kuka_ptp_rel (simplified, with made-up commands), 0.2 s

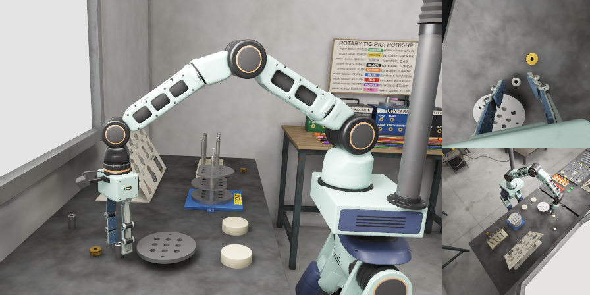R joints -14 54 -1 72 2 54 -32, 627 142 897, 0 0 -100, 70 -71 0, 58. Torso joints 398. Base. Camera 372 1029 1360, 1 -97 -23, -100 -2 4

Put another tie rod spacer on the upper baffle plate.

PTP_REL {A1 -0.07, A2 0.04, A3 -0.02, A4 0.08, A5 -0.04, A6 -0.07, A7 0.06}
GRIP(43.9)
